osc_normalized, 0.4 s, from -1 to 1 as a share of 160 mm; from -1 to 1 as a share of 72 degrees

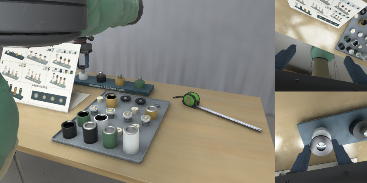R 983 89 101, 0 0 -100, -16 -99 0, 49. L 618 173 483, 0 0 -100, 0 -100 0, 110. Camera -150 -400 511, 89 14 -43, 16 -99 1

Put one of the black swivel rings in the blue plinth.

[-0.001, -0.005, -0.122, 0.000, 0.000, -0.001, 0.31, 0.000, -0.002, 0.001, 0.000, 0.000, -0.001, -1.00]
